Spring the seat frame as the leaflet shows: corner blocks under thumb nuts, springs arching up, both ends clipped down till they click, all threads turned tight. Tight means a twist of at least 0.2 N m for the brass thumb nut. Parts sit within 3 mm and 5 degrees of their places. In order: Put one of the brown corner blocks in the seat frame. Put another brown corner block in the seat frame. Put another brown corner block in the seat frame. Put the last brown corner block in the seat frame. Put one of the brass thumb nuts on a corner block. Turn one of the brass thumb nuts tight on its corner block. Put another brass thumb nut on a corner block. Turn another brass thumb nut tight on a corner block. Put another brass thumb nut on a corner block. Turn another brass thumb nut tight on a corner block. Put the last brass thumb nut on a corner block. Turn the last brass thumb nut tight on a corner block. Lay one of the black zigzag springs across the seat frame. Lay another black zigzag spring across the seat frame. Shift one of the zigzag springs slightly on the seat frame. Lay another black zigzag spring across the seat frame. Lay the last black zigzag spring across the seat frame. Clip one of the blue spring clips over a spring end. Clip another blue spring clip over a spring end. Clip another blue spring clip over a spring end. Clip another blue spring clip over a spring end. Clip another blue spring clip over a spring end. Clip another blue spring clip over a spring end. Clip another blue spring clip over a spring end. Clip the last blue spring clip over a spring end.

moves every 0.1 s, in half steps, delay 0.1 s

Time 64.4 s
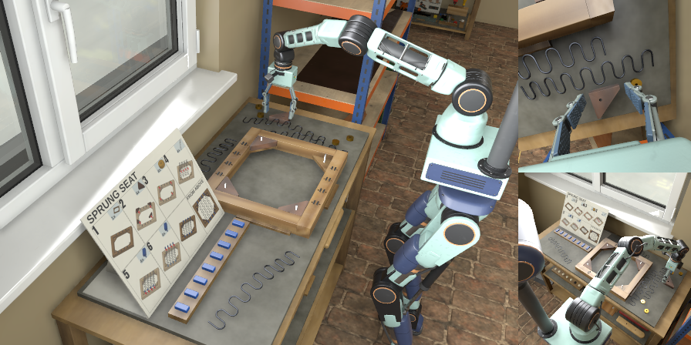C537 R537758674500600500407500538088e585653610

R500516500
R500510500
hold
hold
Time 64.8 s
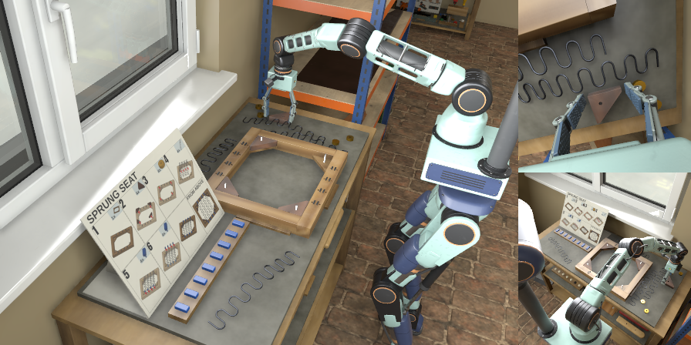C537 R537761674500600500407500538088e584654610

R498500500500498500476
hold
R500500500
hold
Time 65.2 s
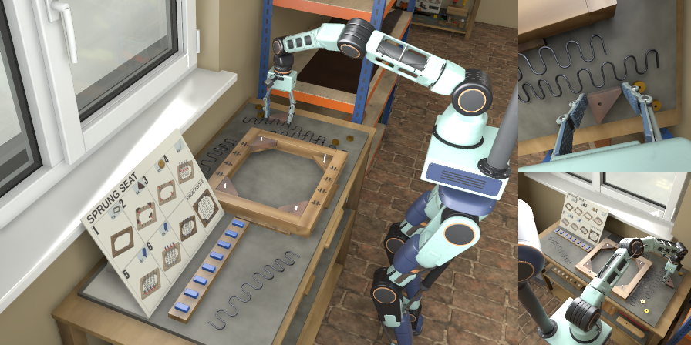C537 R537761674500600500407500537074e584654610

hold
hold
hold
hold
R502486499
